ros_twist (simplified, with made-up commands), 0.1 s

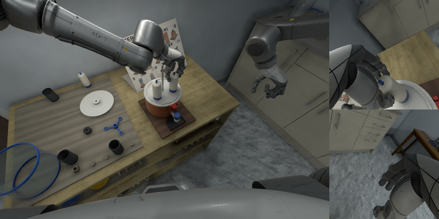R 490 -465 205, 0 0 -100, -51 -86 0, 42, tips 14 22 134, 26 79 135, 7 80 135, -11 44 71. L 590 -95 236, -1 0 -100, -60 80 1, 36, tips 14 -25 134, 26 -77 135, 7 -77 135, -11 -43 70. Base. Head -6 55. Camera 128 -8 666, 56 -6 -83, -10 -100 0

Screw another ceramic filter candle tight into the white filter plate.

right_twist: {linear: {x: 0.000, y: 0.000, z: 0.000}, angular: {x: 0.00, y: 0.00, z: 0.00}}
right_gripper: {position: 0.042}
right_thumb: {thumb_x: 0.000, thumb_y: 0.000, thumb_z: 0.000}
right_index: {index_x: 0.000, index_y: 0.000, index_z: 0.000}
right_middle: {middle_x: 0.000, middle_y: 0.000, middle_z: 0.000}
right_ring: {ring_x: 0.000, ring_y: 0.000, ring_z: 0.000}
left_twist: {linear: {x: 0.000, y: 0.000, z: 0.000}, angular: {x: 0.01, y: -0.02, z: 1.64}}
left_gripper: {position: 0.037}
left_thumb: {thumb_x: 0.000, thumb_y: 0.000, thumb_z: 0.000}
left_index: {index_x: 0.001, index_y: -0.012, index_z: -0.001}
left_middle: {middle_x: -0.001, middle_y: -0.010, middle_z: 0.000}
left_ring: {ring_x: 0.000, ring_y: 0.000, ring_z: 0.000}
cmd_vel: {linear: {x: 0.000, y: 0.000}, angular: {z: 0.00}}
head: {pan: 0.00, tilt: 0.00}
